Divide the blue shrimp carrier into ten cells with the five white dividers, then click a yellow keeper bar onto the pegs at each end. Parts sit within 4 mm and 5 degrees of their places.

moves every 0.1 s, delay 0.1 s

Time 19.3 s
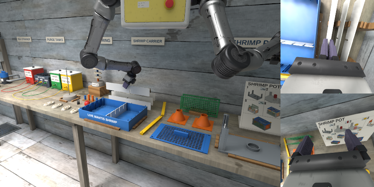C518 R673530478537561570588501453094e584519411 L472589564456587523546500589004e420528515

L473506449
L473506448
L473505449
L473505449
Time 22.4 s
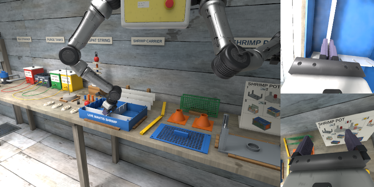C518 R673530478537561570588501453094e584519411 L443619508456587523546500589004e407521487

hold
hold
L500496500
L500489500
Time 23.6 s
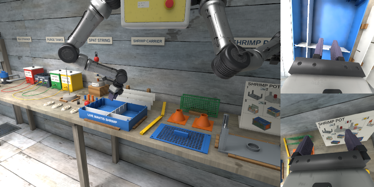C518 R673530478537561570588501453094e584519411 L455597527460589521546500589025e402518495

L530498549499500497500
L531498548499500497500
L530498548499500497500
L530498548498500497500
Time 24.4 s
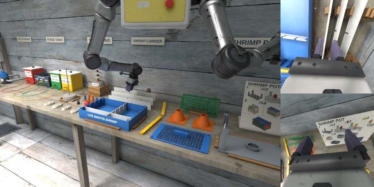C518 R673530478537561570588501453094e584519411 L481596570468593516546500589025e427530519

L523498536499500497500
L515499524
L508500513
hold
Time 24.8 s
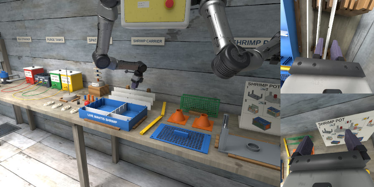C518 R673530478537561570588501453094e584519411 L489595583471595515546500589025e438531530

hold
hold
hold
L499506501
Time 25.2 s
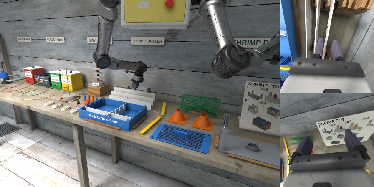C518 R673530478537561570588501453094e584519411 L490595584471595515546500589025e439531531

L497512501
L496518502
L495521502500500500489
L496519502
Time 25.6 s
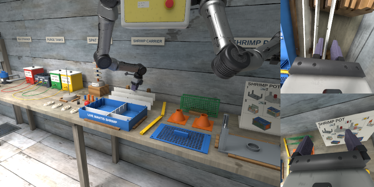C518 R673530478537561570588501453094e584519411 L489601585471595515546500589025e440531531

L496514502500500500476
L498507501
hold
L500500500
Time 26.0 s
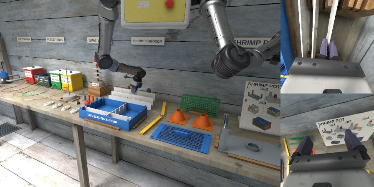C518 R673530478537561570588501453094e584519411 L487606585471595515546500589004e442532531

L500499500
L500492500
L500481500
L499466499500498500500
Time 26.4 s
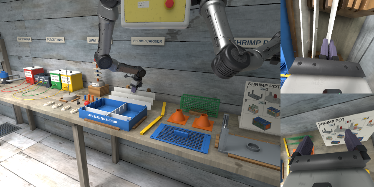C518 R673530478537561570588501453094e584519411 L488604585471595515546500589004e441532531

L497454497500495500500
L495455491500489500500
L491465485499481500500
L488481478499474500500
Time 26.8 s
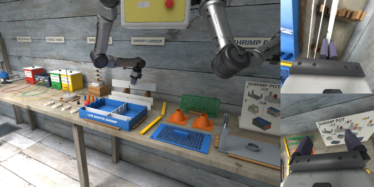C518 R673530478537561570588501453094e584519411 L486586583470595512534499594004e435530530

L486494475500469500500
L486502473500467501500
L486505474500467501500
L486506475500467500500
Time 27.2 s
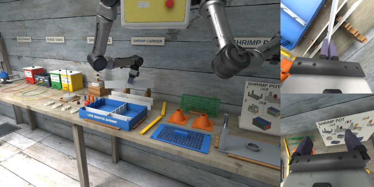C518 R673530478537561570588501453094e584519411 L480583572468595496488500599004e434533521

L486506474500467500500
L487505474500467500500
L488505474500468500500
L487505475500468500500
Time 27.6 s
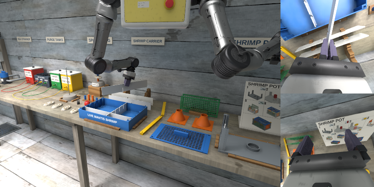C518 R673530478537561570588501453094e584519411 L474586560474595481440500580004e435536507

L487506475500468500500
L488505475500467500500
L488505475500467500500
L488506475499468500500
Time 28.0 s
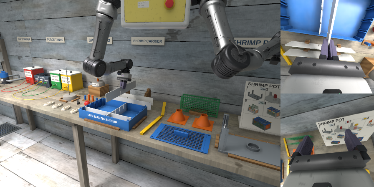C518 R673530478537561570588501453094e584519411 L469588551485595472412500547004e437537492

L488505475499468500500
L488505476500468500500
L488505476500468501500
L488505477500468501500
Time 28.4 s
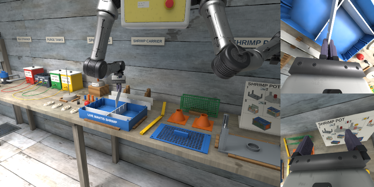C518 R673530478537561570588501453094e584519411 L463590538503595468400500492004e442537476

L488505477500467500500
L488506477500468500500
L488506477500468500500
L488505478500468500500
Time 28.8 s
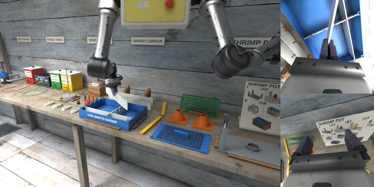C518 R673530478537561570588501453094e584519411 L458593528518595473416500445004e451534462

L488505478500469500500
L490508482500474500500
L492511487500480501500
L495514493500488501500
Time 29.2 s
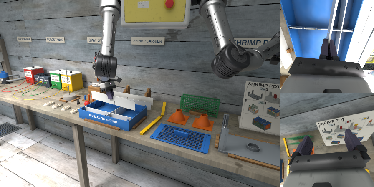C518 R673530478537561570588501453094e584519411 L453596519528595483448500415004e461530452

L498516497
L500510500500499500500
L500503500
hold
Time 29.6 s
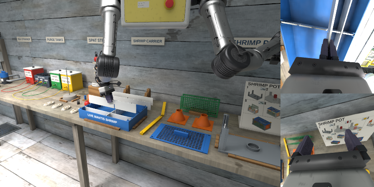C518 R673530478537561570588501453094e584519411 L452601518528595485454500411004e463530452

hold
L501503500
L501506500500501499500
L501509500
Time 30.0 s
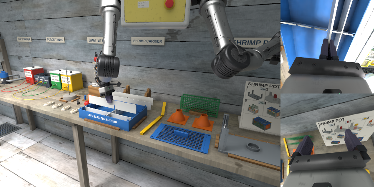C518 R673530478537561570588501453094e584519411 L452602518529595485454500411004e463530452

L500512500
L500518500
L500523500
L500524501
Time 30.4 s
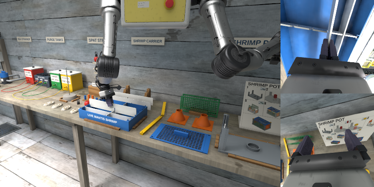C518 R673530478537561570588501453094e584519411 L453609518529594485454500411004e463531454

L500522500
L500517500
L500512500
L500506500
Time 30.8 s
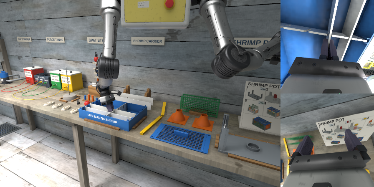C518 R673530478537561570588501453094e584519411 L453618518529594485454500411004e462533458

hold
hold
L500500500500500500512
hold
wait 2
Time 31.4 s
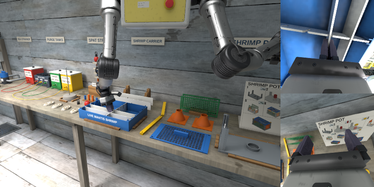C518 R673530478537561570588501453094e584519411 L453619518529594485454500411004e462534458

hold
hold
L500496500
L500489500
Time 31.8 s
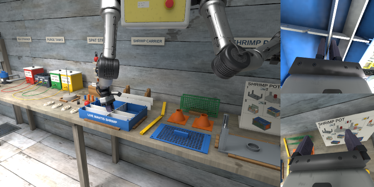C518 R673530478537561570588501453094e584519411 L453619518529594485454500411016e462534458

L501477502500500500509
L503464506
L509463517499500499500e507500502
L516472531498500498500
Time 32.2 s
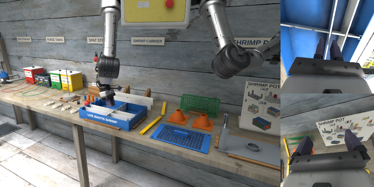C518 R673530478537561570588501453094e584519411 L453607520529594485454500411025e463532455

L523484543498500497500
L525494548498500496500
L526498550498500496500
L527499552499500497500
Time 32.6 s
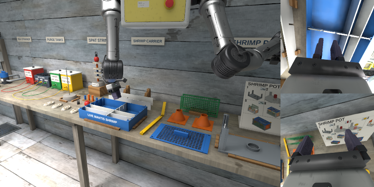C518 R673530478537561570588501453094e584519411 L463601538534592482454500411025e466537467

L527499552499500497500
L527500550498500496500
L525500549498500496500
L524499547499499497500
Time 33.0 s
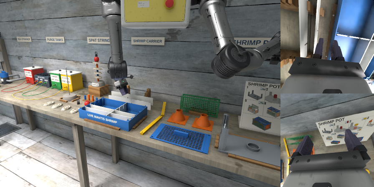C518 R673530478537561570588501453094e584519411 L475601561539590480454500411025e470541489

L520499539499499498500
L514499526499500498500
L508500514
hold
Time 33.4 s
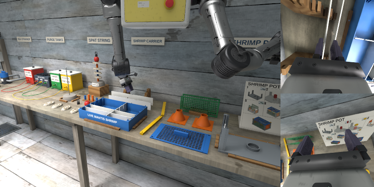C518 R673530478537561570588501453094e584519411 L483601576542588478454500411025e473540507

hold
hold
hold
L501506500
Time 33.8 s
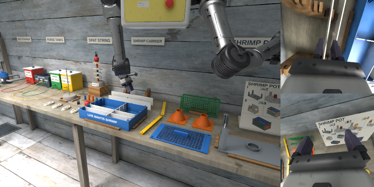C518 R673530478537561570588501453094e584519411 L483601576542588478454500411025e473540508

L503512499
L504518498
L505521497500500500489
L504519497
